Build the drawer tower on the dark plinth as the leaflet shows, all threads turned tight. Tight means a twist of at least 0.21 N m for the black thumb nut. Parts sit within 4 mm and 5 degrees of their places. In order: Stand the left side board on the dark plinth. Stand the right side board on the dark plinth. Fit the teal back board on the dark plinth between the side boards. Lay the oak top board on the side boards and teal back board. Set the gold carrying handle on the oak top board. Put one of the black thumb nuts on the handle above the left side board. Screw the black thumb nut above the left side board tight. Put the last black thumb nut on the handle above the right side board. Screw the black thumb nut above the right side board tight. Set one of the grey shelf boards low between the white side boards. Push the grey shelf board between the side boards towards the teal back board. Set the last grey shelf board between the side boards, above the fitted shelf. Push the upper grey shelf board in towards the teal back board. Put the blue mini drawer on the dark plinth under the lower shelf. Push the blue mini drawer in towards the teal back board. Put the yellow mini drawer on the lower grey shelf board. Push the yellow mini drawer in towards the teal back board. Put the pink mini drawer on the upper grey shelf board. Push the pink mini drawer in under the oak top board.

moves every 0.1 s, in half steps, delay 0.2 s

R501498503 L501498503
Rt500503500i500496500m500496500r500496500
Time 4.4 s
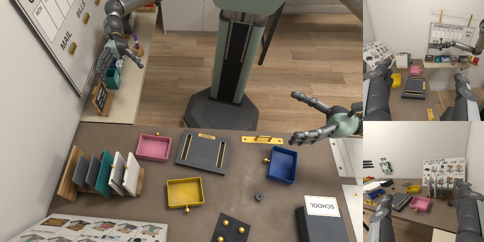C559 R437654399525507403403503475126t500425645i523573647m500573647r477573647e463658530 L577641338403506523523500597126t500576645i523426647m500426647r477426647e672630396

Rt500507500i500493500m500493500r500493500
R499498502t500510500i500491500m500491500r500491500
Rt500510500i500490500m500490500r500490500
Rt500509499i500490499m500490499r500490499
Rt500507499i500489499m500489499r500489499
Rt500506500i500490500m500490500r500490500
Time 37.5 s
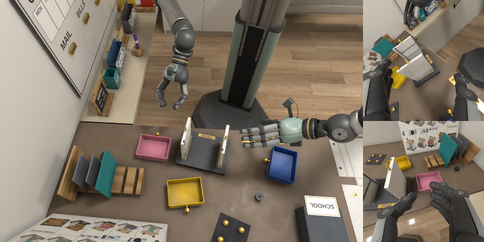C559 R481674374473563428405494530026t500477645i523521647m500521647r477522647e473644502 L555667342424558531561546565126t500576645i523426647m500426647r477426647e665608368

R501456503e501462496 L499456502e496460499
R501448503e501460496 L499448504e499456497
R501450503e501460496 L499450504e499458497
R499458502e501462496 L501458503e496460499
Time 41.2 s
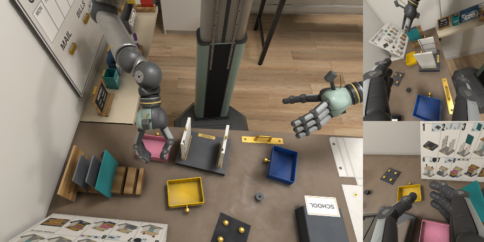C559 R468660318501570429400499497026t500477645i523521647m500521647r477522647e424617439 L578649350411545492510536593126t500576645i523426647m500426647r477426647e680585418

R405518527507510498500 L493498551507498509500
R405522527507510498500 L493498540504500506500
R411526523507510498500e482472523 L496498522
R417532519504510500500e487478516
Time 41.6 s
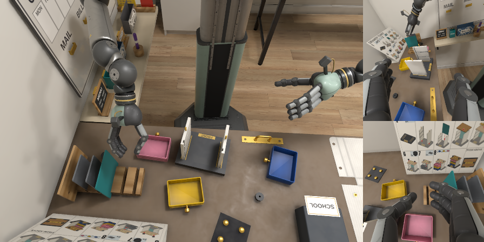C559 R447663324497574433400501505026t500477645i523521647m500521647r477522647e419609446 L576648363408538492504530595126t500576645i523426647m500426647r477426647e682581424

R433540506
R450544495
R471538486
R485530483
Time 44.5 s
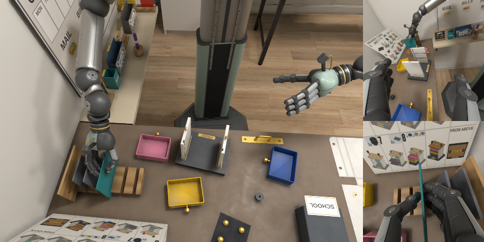C559 R426686315493577436401500511002t500488645i523508647m500508648r477508648e421614436 L576648365408538492504530595126t500576645i523426647m500426647r477426647e682581425

Rt500519490i500492496m500490495r500489495
Rt500525485i500488494m500486493r500486493
R501498503t500523486r500486493
Rt500523487m500486493r500485493
hold
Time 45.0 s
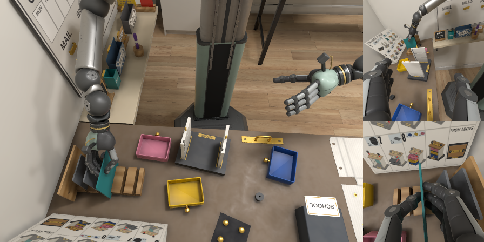C559 R426686315493577436401500511000t500490644i523507646m500507647r477507647e421614436 L576648365408538492504530595126t500576645i523426647m500426647r477426647e682581425

hold
R499478502
R501460503500498500500
R506454502502494501500
R516456504502490501500
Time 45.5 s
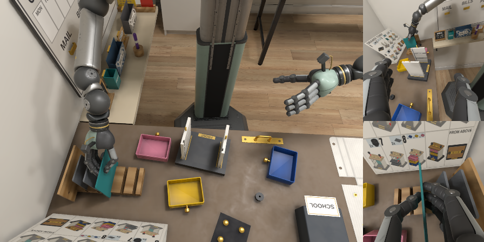C559 R426682315493577436401500510000t500490644i523506646m500506647r477507647e420613437 L576648365408538492504530595126t500576645i523426647m500426647r477426647e682581425

R539458505504480501500
R564460506506472500500e478480479
R580456506506466500500e478478470
R587452504506464500500
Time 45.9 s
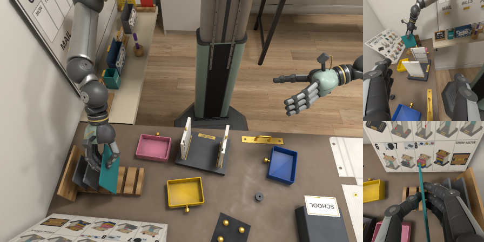C559 R434673316501579438400499496000t500490644i523507646m500506647r477506647e416609435 L576648365408538492504530595126t500576645i523426647m500426647r477426647e682581425

R585450503506464500500
R583448503504464500500
R579450501503464497500
R575454501503464497500
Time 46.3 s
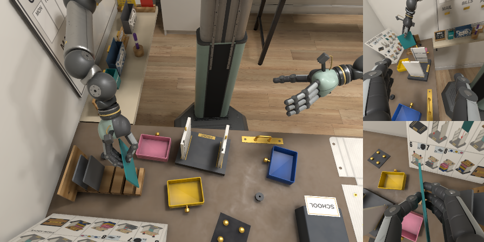C559 R453663316516581444405499470000t500490644i523507646m500506647r477506647e413606426 L576648365408538492504530595126t500576645i523426647m500426647r477426647e683581425

R570454502501462498500
R567458505499462497500
R566460507500464496500
R565464510500464496500
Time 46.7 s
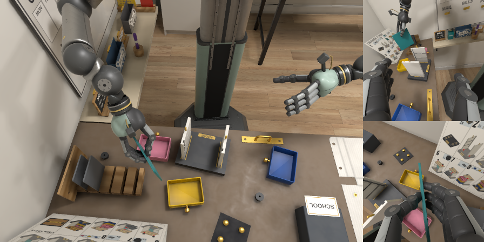C559 R468654316530582451415500448000t500490644i523507646m500506647r477506647e413605419 L576648365408538492504530595126t500576645i523426647m500426647r477426647e683581425

R565468515498464495500
R565472519496464494500
R566474524494464493500e503496475
R568480529492464493500e494484478
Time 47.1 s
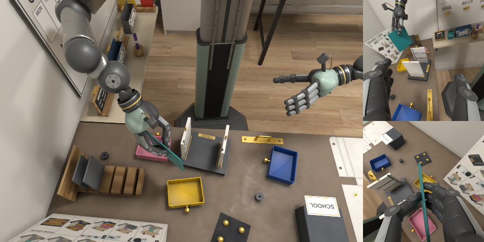C559 R484647319547579461435501424000t500490644i523507646m500506647r477506647e414605409 L576648365408538492504530595126t500576645i523426647m500426647r477426647e683581425

R568484535492466493500e498492484
R566488539492468493500
R559492536492472493500
R548496532494476493500
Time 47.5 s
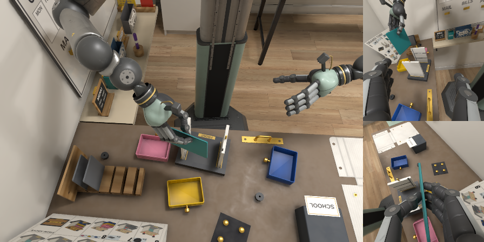C559 R499643327559575470456499410000t500490644i523507646m500506647r477506647e414604406 L576648365408538492504530595126t500576645i523426647m500426647r477426647e683581425

R532498523494480493500
R518498516495484496500
R508500507497492497500
hold
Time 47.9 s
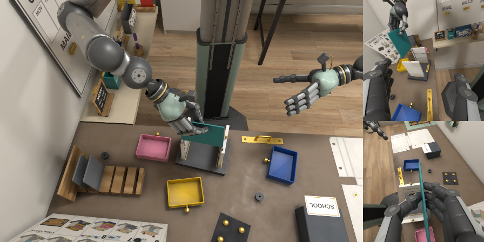C559 R507643332566571477471496404000t500490644i523507646m500506647r477506647e416606405 L576648365408538492504530595126t500576645i523426647m500426647r477426647e683581425

hold
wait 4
Rt500518491i500492497m500488495r500488495
R499502504497502501500t500515494i500494498m500490496r500490496
R500504504497504503500t500512495i500495498m500492496r500491496
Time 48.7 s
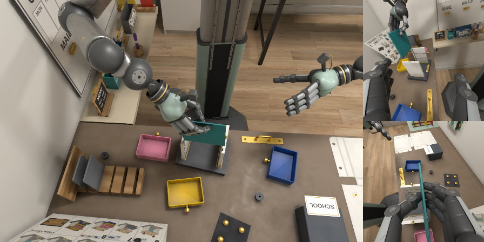C559 R508643332567571477471496404000t500490644i523507646m500506647r477506647e416606405 L576648365408538492504530595126t500576645i523426647m500426647r477426647e683581425

R500504504497504503500t500510496m500492497r500493497
R500506504t500509496i500495498m500493497
R501508503497502501500i500496498r500494497
R499510502t500508496m500494497
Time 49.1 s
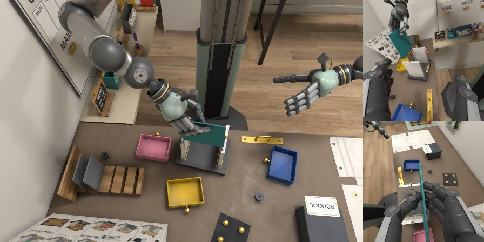C559 R508644332565571474469494405000t500489645i523508647m500507647r477506647e416607407 L576648365408538492504530595126t500576645i523426647m500426647r477426647e683581425

R497508503499502502500t500507497r500495498
R497506503
R501504503500500504500i500497499
R508504501503498510500m500495498r500496498
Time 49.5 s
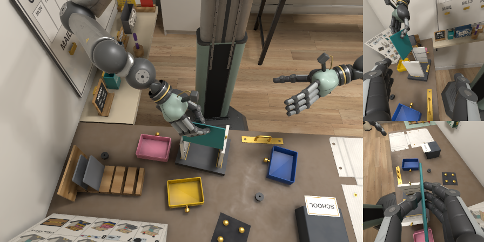C559 R508646332564572473468493406000t500489645i523508647m500507647r477506647e417607408 L576648365408538492504530595126t500576645i523426647m500426647r477426647e683581425

R509502499503500510500
R509504499502500507500t500507498
R508506501500500506500
R504506501500500504500
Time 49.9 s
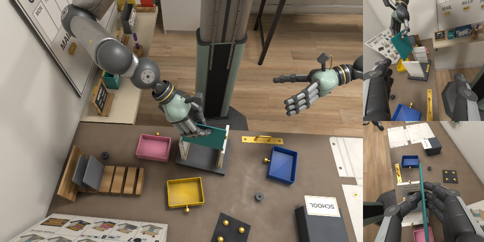C559 R509648332560576474469492405001t500489645i523508647m500507647r477506647e419608404 L576648365408538492504530595126t500576645i523426647m500426647r477426647e683581425

R501508503
R499508504
R499504502
hold
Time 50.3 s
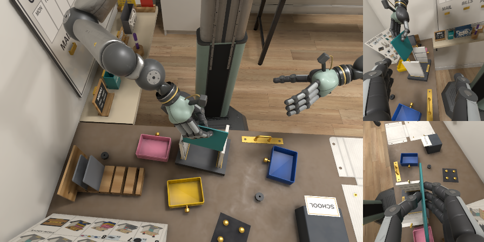C559 R510650332558577475469492405001t500489645i523508647m500507647r477507647e420609403 L576648365408538492504530595126t500576645i523426647m500426647r477426647e683581425

hold
hold
hold
hold
hold
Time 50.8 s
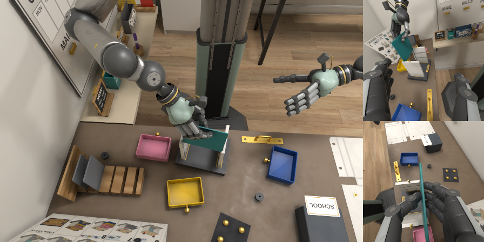C559 R510650331558577475469492405001t500489645i523508647m500507647r477507647e420609403 L576648365408538492504530595126t500576645i523426647m500426647r477426647e683581425

R499514504
R499532504
R499548504
R499554502
R499558502
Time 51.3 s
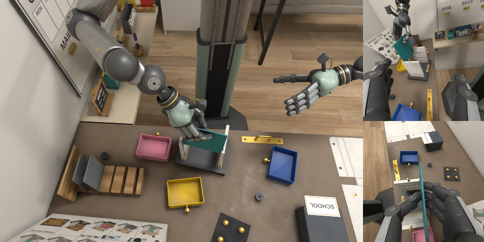C559 R510657332558577475469492405001t500489645i523508647m500507647r477507647e421611405 L576648365408538492504530595126t500576645i523426647m500426647r477426647e683581425

R500558504498500499500
R500558504
R499558502
R499552502
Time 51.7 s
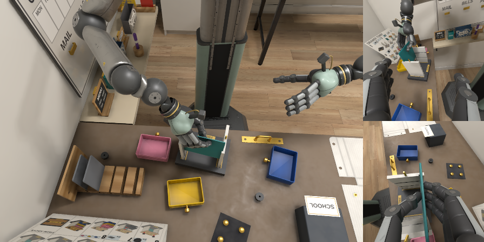C559 R510670332559577474469492405001t500489645i523508647m500507647r477507647e424615410 L576648365408538492504530595126t500576645i523426647m500426647r477426647e683581425

R499546502
R499534504
R499522504
R499514502
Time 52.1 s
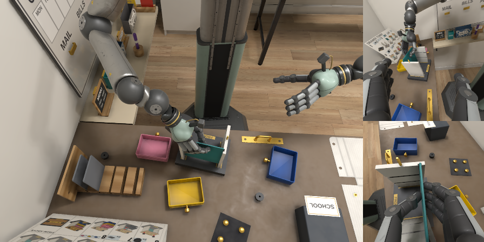C559 R510680332559577474469492405001t500489645i523508647m500507647r477507647e426618412 L576648365408538492504530595126t500576645i523426647m500426647r477426647e683581425

R499510502
hold
Rt500507497r500497499
hold
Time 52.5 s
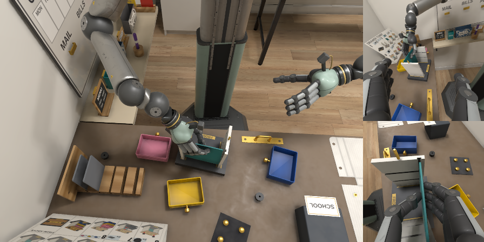C559 R510682331559577474469491405000t500489645i523508647m500507647r477507647e427619412 L576648365408538492504530595126t500576645i523426647m500426647r477426647e683581425

hold
hold
hold
hold
R499498502500500500500
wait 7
Rt500505498i500497499m500496499r500498500
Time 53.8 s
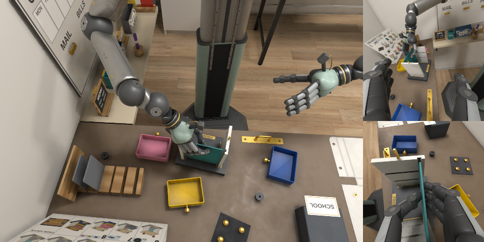C559 R510682332559577474469491405001t500489645i523508647m500507647r477507647e427619412 L576648365408538492504530595126t500576645i523426647m500426647r477426647e683581425

R499502502t500501500i500499500m500499500r500499500
R499504502t500499500i500501500m500501500r500500499
Rr500501500
R501502503t500499500i500501500r500501500
Ri500502500m500501500r500502500
Rt500496500i500504500m500504500r500504500
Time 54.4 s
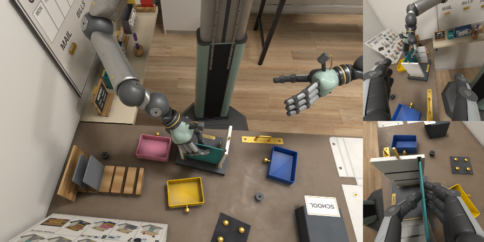C559 R510682331559577474469491405003t500487645i523509647m500508647r477508647e427619412 L576648365408538492504530595126t500576645i523426647m500426647r477426647e683581425

Rt500493500i500507500m500508500r500508500
Rt500492500i500508500m500510500r500510500
hold
Rt500497499m500504499
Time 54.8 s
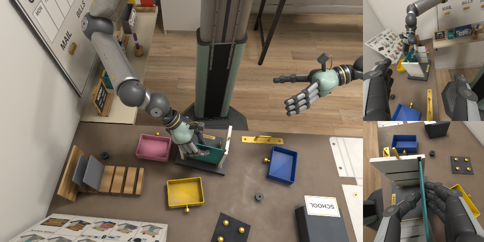C559 R510682332559577474469491405010t500484645i523513647m500512647r477512647e427619412 L576648365408538492504530595126t500576645i523426647m500426647r477426647e683581425

hold
L497502501502498501500
L490512498504498500500
L481522495506498496500
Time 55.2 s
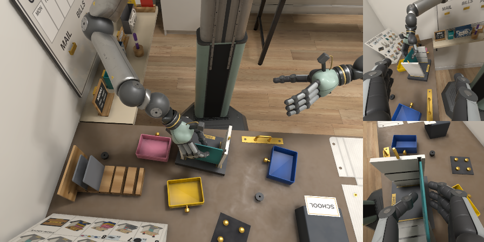C559 R510682332559577474469491405022t500479645i523519647m500519646r477519647e427619412 L576648365408538492504530595126t500576645i523426647m500426647r477426647e682581425

R499498502 L469532490509498495500
R497494503 L464540488511498494500
R486484507 L463544490511498494500
R476472512 L464544488511498494500
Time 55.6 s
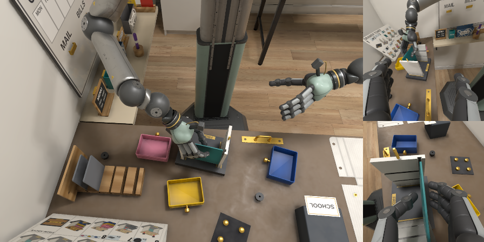C559 R510682332559577474469491405022t500479645i523519647m500519646r477519647e427619412 L571654363409540493503524597126t500576645i523426647m500426647r477426647e678590421

R466456517 L463544490511498494500
R453446522501500498500 L464542488511498494500
R440444528503504499500 L464542488511498494500
R427452533505508498500 L464542488512498492500
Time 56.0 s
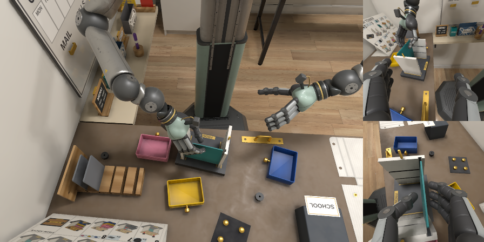C559 R504675334559577474469491405022t500479645i523519647m500519646r477519647e419612415 L563664360411545495502515599126t500576645i523426647m500426647r477426647e671601416

R415478535509516495500 L465542491512498492500
R416506540511520494500 L464540488511498494500
R447540546509516495500 L463540490509498493500
R482562547505510498500 L462538492509498495500
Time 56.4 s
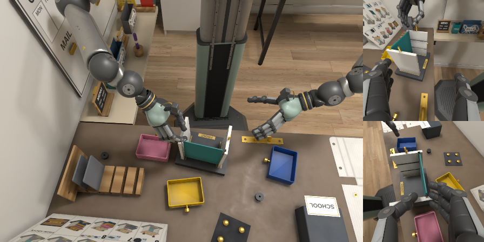C559 R487667341558576472461497408022t500479645i523519647m500519646r477519647e408598426 L555674357413550499502506600126t500576645i523426647m500426647r477426647e663610410

R505562541 L459532501506498496500
R517552534 L457522507503498497500
R524534527 L465512508
R523516518 L475508509
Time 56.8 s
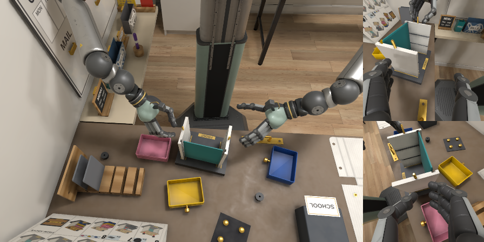C559 R484680350558576472455501411022t500479645i523519647m500519646r477519647e410601434 L546682355415553500500500600126t500576645i523426647m500426647r477426647e655616406

R519506512 L484504509
R514502503 L490500505
R511498500 L492498503
R513498499 L490498505
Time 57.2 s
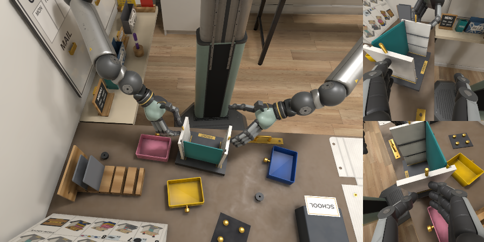C559 R488684353558577472455501411022t500479645i523519647m500519646r477519647e412603435 L541683357415553500500500600126t500576645i523426646m500426647r477426647e653618406

R516498498i500501500 L490498505
R515498500 L488498504i500503501
R515496500 Li500505502
Li500506503
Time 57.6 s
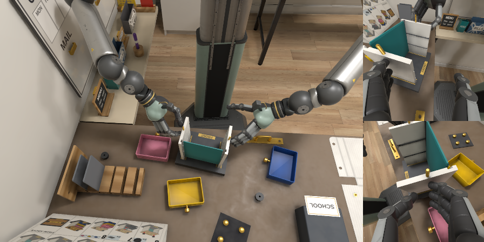C559 R488684353557577471454501411022t500479645i523519646m500519646r477519647e412604435 L540684357415553499498500600126t500576645i523422645m500426647r477426647e652619407

Ri500500501 Li500507503
L492496503i500508504
hold
Ri500500502 Li500509504
Li500510504
Li500510504
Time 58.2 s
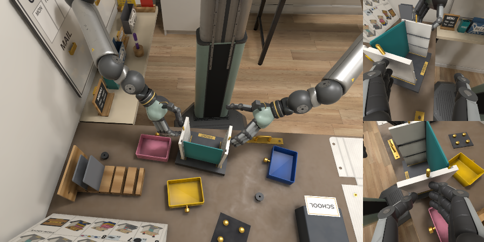C559 R488684353557577471454501411022t500479645i523519646m500519646r477519647e412604435 L540684357415553498497500600126t500576645i523423645m500426647r477426647e652619407

Ri500500502 Li500511504
Li500511504
R512496496 Li500512504
R502490490498496499500i500501502 L496496505500510500500
R491478484 L500494504500512500500i500512504
R486462475 L503494503499512502500i500512505
R484448470497496501500 L503496503499510502500
R487434463497496501500i500502500 L502496505
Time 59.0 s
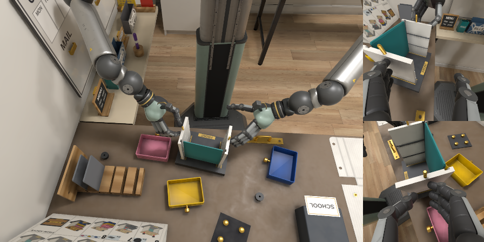C559 R487681351558576471455500411022t500479645i523518648m500519646r477519647e410602433 L540683356415553500500499600126t500576645i523425646m500426647r477426647e652618405

R503432460497494501500i500501499
R536452463492486503500i500500498 L498496506498504499500
R567476466490480505500 Li500508502
R574494469492482503500
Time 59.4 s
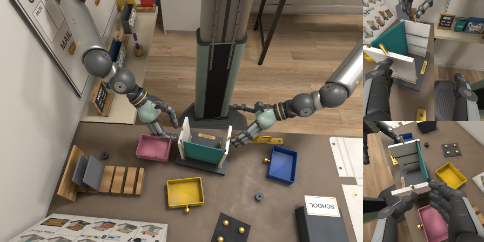C559 R486668342558576472459498409022t500479645i523520648m500519646r477519647e409600425 L541683356415553502502500600126t500576645i523428648m500426647r477426647e652618405

R566508474492486503500 Li500507502
R552526484 L495498507
R539538488 Li500506502
R532540489 Li500505501
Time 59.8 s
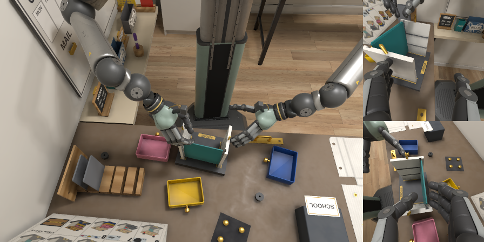C559 R500668336559576474469491405022t500479645i523519646m500519646r477519647e416608416 L541683356415553502502500600126t500576645i523429648m500426647r477426647e652618405

R530538490500500500500
R525532491
R518524492 Li500506502
R517520496 Li500505502
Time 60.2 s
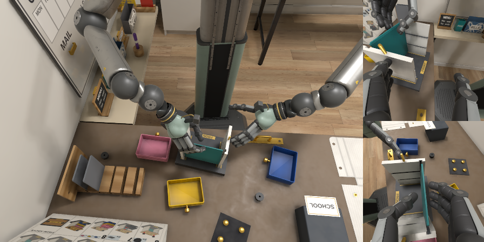C559 R509677333559576474470491405022t500479645i523519646m500519646r477519647e425617412 L541683357415553502502500600126t500576645i523427647m500426647r477426647e652618405

R512516496
R506508500
hold
L497496503
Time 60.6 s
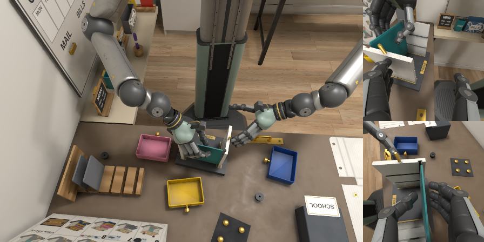C559 R512681331559576474470491405022t500479645i523519646m500519646r477519647e428619411 L541683357415553502503500600126t500576645i523427646m500426647r477426647e652618405

R499498502
Rt500501500i500499500m500499500r500496499
R492498503t500504500i500496500m500496500r500494499 Li500505502
R487498506500502500500
R490498505t500504500i500496500m500496500r500495500
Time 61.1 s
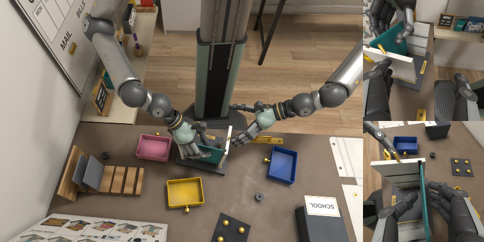C559 R511682331559576474470491405020t500480645i523518646m500518646r477517647e427619412 L541683357415553502503500600126t500576645i523427647m500426647r477426647e652618405

Rt500504500i500496500m500496500r500496500 Li500504502
Rt500504500i500496500m500496500r500496500
Rt500504500i500496500m500496500r500495500
Rt500504500i500496500m500496500r500495500
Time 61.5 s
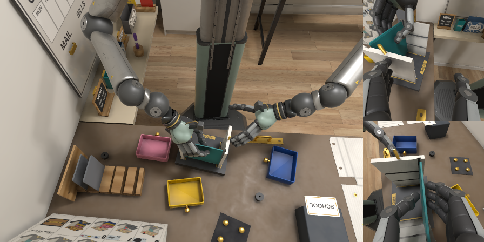C559 R510682331559576474469491405011t500485645i523513646m500513646r477511646e427619412 L541683357415553502503500600126t500576645i523426647m500426647r477426647e652618405

Rt500504500i500496500m500496500r500495500
Rt500504500i500496500m500495500r500495500
Rt500499500i500496500m500495500r500499500
Ri500495500m500495500r500500499
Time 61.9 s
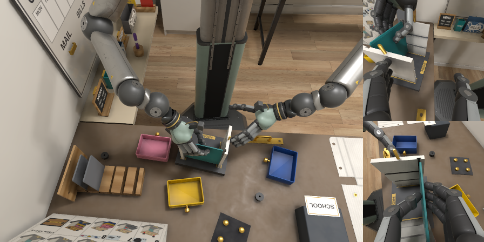C559 R510682331559576474469491405003t500488645i523509647m500509647r477507647e427619412 L541683357415553502503500600126t500576645i523426647m500426647r477426647e652618405

Rt500507497i500498499m500498499r500496498 Li500504502
Rt500517492i500495497m500495497r500491496
Rt500525487i500491495m500491495r500487495
Rt500524487i500489494m500489494r500487494 Li500504501
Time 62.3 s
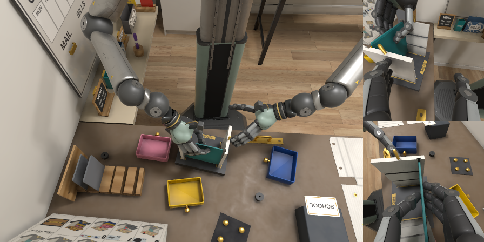C559 R510681331559576474469491405001t500487645i523507647m500507647r477506646e427619412 L541683357415553502503500600126t500576645i523426647m500426647r477426647e652618405

Rr500486494
hold
R499496502 Li500503501
R499494502i500489495
R499490502
R499486502
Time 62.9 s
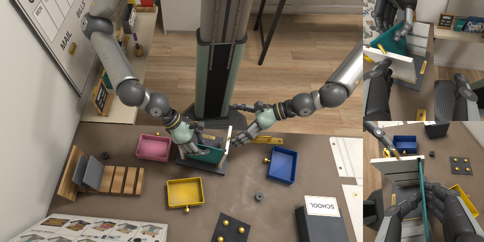C559 R510682331559577474469491405000t500490644i523507646m500507646r477506646e427619412 L541683357415553502503500600126t500576645i523426647m500426647r477426647e652618405

R499482502
R500478500
R502478501
R502478501 Li500502501
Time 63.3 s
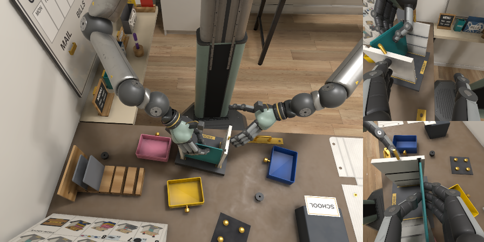C559 R510681332558577474469491405000t500490644i523507646m500507646r477506647e426618412 L541683357415553502503500600126t500576645i523427647m500426647r477426647e652618405

hold
Rt500522488r500485492
hold
hold
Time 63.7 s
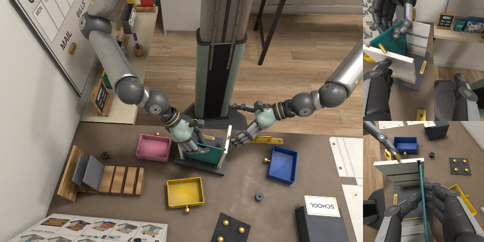C559 R510679332559577474469491405000t500490644i523507646m500507646r477506647e426618412 L541683357415553502503500600126t500576645i523427647m500426647r477426647e652618405

Li500502500
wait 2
L503498503i500501501
L506498500500500500500
L509500499500498500500
L511500500
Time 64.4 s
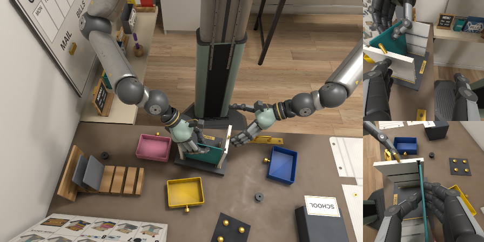C559 R510679331559577474469491405000t500490644i523507646m500507646r477506647e426618412 L541683357415553503503500600126t500576645i523427647m500426647r477426647e653618405

L510500502i500499500
L507498503i500499499
L504498501500498500500i500499499e504494495
L501498503
